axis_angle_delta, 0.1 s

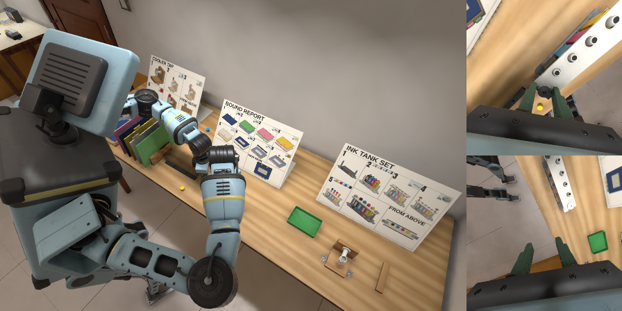R 422 -282 292, 0 0 -100, 99 14 0, 44. L 463 -51 105, -1 -1 -100, -61 -79 2, 31. Base. Camera 203 -656 1037, 36 52 -77, 82 -57 -1

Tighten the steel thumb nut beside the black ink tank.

right position: 0.0 0.0 0.0
left position: -0.1 0.1 -0.1; rotation: 0.00 0.02 1.00 28.0; gripper: 3.1
base: 0.0 0.0 0.0
